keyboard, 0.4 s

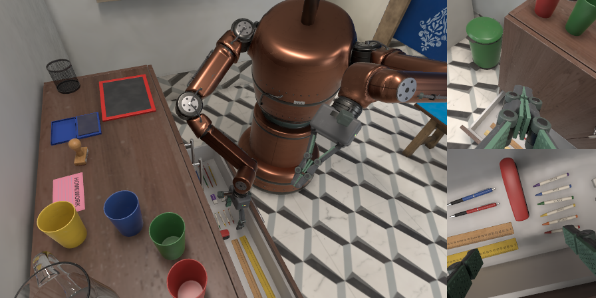R 76 1129 618, -10 99 -5, -37 1 93, 114. L 196 527 386, -48 72 -50, -73 -1 69, 0. Camera 1427, 2 74 67, 100 -3 0

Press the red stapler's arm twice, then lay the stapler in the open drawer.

R> d4 r8 w2 z24
